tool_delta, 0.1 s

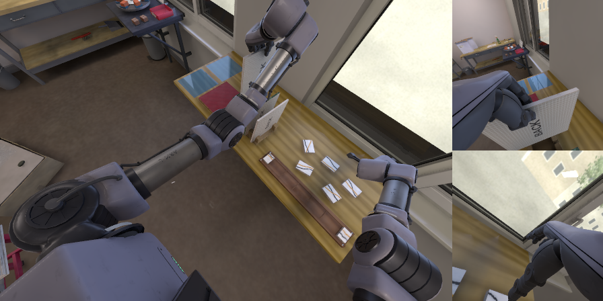R 653 647 211, 36 93 -1, 85 -32 41, 96, tips 15 -12 123, 26 105 124, 5 106 125, -16 106 122, -40 102 103. L 143 361 586, 31 92 24, 62 0 -79, 4, tips 15 -32 124, 21 -51 126, 5 -52 124, -12 -43 55, -28 -41 50. Base. Camera 796, 0 91 42, 100 0 0

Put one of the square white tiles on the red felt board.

R505500499500500500500 L502496495500500500496t508465483i498523488m500513493r500500500l500500500 B505535499
